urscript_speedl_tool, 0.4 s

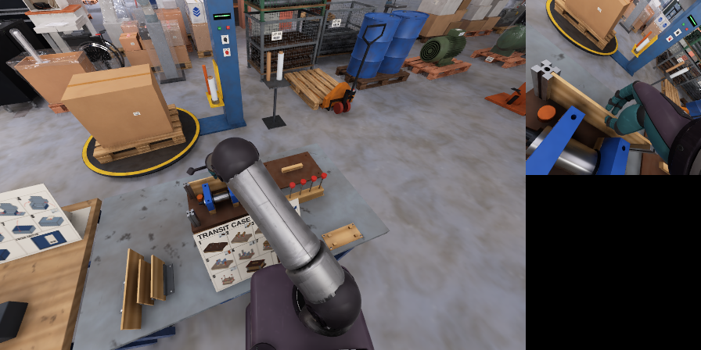R -243 724 592, 0 100 2, -41 -2 91, 8, tips 16 33 124, 25 57 125, 7 56 125, -10 43 56, -22 42 51. Base. Camera 1700, 0 77 63, 100 0 0

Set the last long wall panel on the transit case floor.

speedl(in_tool([0.144, -0.108, -0.097, -0.01, 0.01, -0.50]), a=5)
rq_move(170)
set_thumb([-0.002, -0.013, 0.001])
set_index([-0.003, 0.020, 0.000])
set_middle([0.000, 0.022, 0.001])
set_ring([0.001, -0.005, 0.014])
set_little([0.000, -0.005, 0.015])
set_base([0.000, 0.000, 0.000])
